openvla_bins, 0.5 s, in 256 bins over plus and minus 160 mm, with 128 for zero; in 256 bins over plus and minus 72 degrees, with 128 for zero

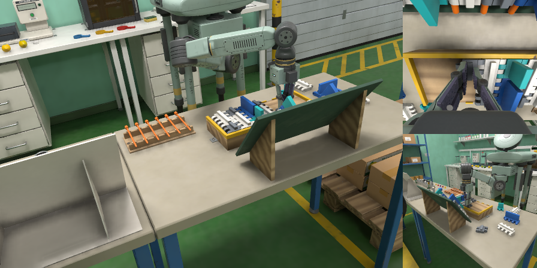R 287 -101 1169, 9 86 51, -91 28 -30, 11. Base. Camera 1462, -10 -86 -51

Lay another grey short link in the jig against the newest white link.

128 131 130 128 128 128 69 128 128 128
